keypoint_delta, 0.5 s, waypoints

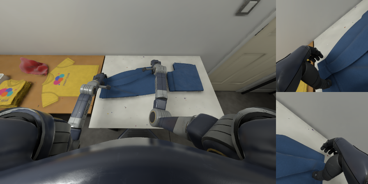R 129 639 558, 0 96 27, 0 -27 96, 70, tips 15 4 125, 21 90 126, 4 89 126, -13 90 122, -27 91 109. L -269 636 414, 0 96 27, 0 27 -96, 71, tips 15 -4 124, 21 -89 125, 4 -89 125, -13 -90 122, -27 -88 110. Base. Head 0 63. Camera 1475, 0 89 45, 100 0 0

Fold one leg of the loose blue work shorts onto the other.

R484502589500502504500493511t499501500i500500500m500501499r500500500l500501500 L513503598500502506500492513t500500500m500499500r500501500l499496499 B500500500
